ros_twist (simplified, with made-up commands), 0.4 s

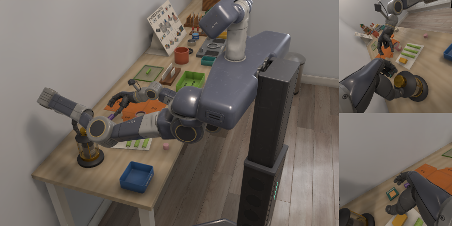R 640 -43 954, 44 65 -61, 83 -56 0, 72, tips 15 3 124, 24 90 125, 7 91 126, -10 40 66, -22 39 59. L 633 163 988, 0 0 -100, 7 100 0, 51, tips 15 -14 124, 21 -80 126, 4 -80 125, -12 -81 122, -27 -83 110. Base. Camera -313 935 1882, 44 -68 -59, -85 -52 -4

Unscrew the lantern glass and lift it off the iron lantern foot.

right_twist: {linear: {x: 0.000, y: 0.000, z: 0.000}, angular: {x: 0.00, y: 0.00, z: 0.00}}
right_gripper: {position: 0.072}
right_thumb: {thumb_x: 0.000, thumb_y: 0.000, thumb_z: 0.000}
right_index: {index_x: 0.000, index_y: 0.000, index_z: 0.000}
right_middle: {middle_x: 0.000, middle_y: 0.000, middle_z: 0.000}
right_ring: {ring_x: 0.000, ring_y: 0.000, ring_z: 0.000}
right_little: {little_x: 0.000, little_y: 0.000, little_z: 0.000}
left_twist: {linear: {x: -0.001, y: 0.000, z: -0.040}, angular: {x: 0.00, y: 0.00, z: 0.00}}
left_gripper: {position: 0.019}
left_thumb: {thumb_x: 0.000, thumb_y: -0.036, thumb_z: 0.000}
left_index: {index_x: 0.000, index_y: 0.032, index_z: 0.000}
left_middle: {middle_x: 0.000, middle_y: 0.037, middle_z: 0.000}
left_ring: {ring_x: 0.000, ring_y: 0.035, ring_z: 0.000}
left_little: {little_x: 0.000, little_y: 0.032, little_z: 0.000}
cmd_vel: {linear: {x: 0.000, y: 0.000}, angular: {z: 0.000}}
